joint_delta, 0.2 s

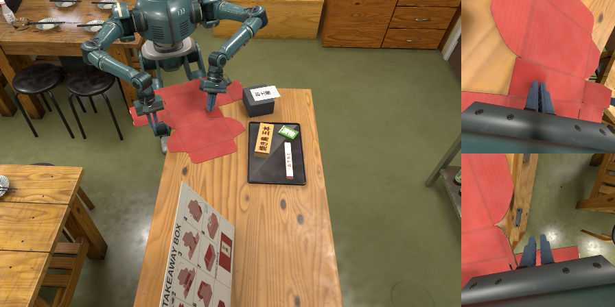R joints 99 28 -99 67 -84 82 -146, 607 -184 874, 14 3 -99, 8 -100 -2, 10. L joints 106 31 -110 92 -92 48 -106, 583 67 875, 44 -31 -84, 7 -92 38, 3. Torso joints 262. Base. Camera 1709 -183 1940, -61 19 -77, 30 96 0

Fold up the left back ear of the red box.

R506555509604460426564498 L495498498497501498498503 B500500500
